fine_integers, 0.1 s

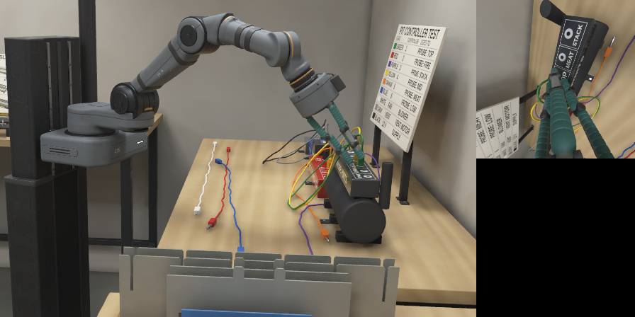R 831 -85 1040, 59 17 -79, -17 -93 -33, 27. Base. Camera 1033 -1457 1347, -33 92 -23, 94 34 3
83079,-8461,103952,-27173,3910,-8546,2730,0,0,0

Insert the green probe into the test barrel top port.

82695,-8508,104204,-27189,3915,-8527,2770,1,-1,2
